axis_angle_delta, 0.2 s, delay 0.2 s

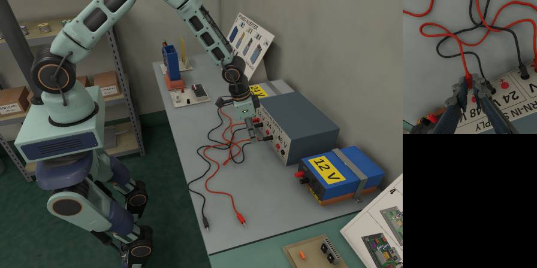R 606 -78 93, 25 -7 -97, 26 96 0, 12. Base. Camera 267 -780 731, 16 76 -63, 96 -25 -7

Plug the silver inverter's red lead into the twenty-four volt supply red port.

position: 2.2 6.3 -1.8; rotation: 0.01 0.03 1.00 14.5; gripper: 0.0
base: 0.0 0.0 0.0
